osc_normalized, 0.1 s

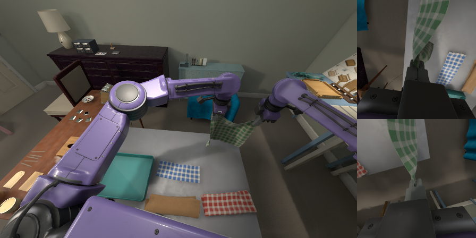R 579 -265 280, 12 2 -99, 99 8 12, 2. L 564 -63 284, 13 1 -99, -99 -9 -13, 5. Base. Camera 127 18 731, 64 15 -75, 23 -97 0

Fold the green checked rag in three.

[0.027, 0.001, -0.005, 0.000, 0.000, 0.000, 0.94, 0.018, 0.012, -0.012, 0.000, 0.000, 0.000, 0.91, 0.000, 0.000, 0.000]
